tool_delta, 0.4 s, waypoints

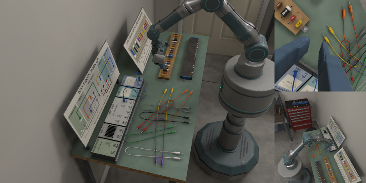R 105 1162 1294, 21 97 -15, 23 -20 -95, 24. Base. Camera 1328, -4 73 68, 100 5 0

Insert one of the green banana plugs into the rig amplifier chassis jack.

R559516536503559496500
